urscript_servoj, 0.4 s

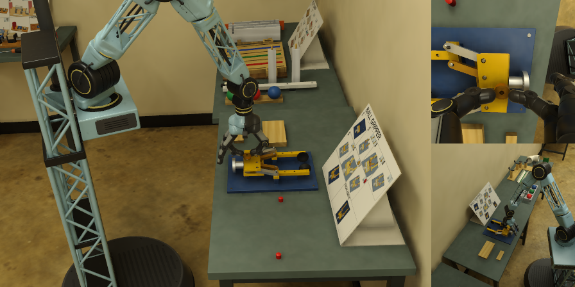R joints 51 40 28 125 -45 25 -143, 522 -234 86, 1 0 -100, -92 39 0, 21, tips 0 -25 159, 30 95 176, 0 19 161, -30 95 176. Torso joints 618. Camera -23 -1739 1113, 24 82 -52, 95 -32 -7
servoj([0.8887, 0.6960, 0.4916, 2.1864, -0.7893, 0.4344, -2.4953])
rq_move(221)
set_thumb([0.000, -0.025, 0.159])
set_index([0.030, 0.095, 0.176])
set_middle([0.000, 0.019, 0.161])
set_ring([-0.030, 0.095, 0.176])
set_torso([0.618])

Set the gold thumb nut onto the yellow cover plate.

servoj([0.7719, 0.6712, 0.3631, 2.1806, -0.6346, 0.3893, -2.0958])
rq_move(245)
set_thumb([0.000, -0.008, 0.149])
set_middle([0.000, -0.005, 0.146])
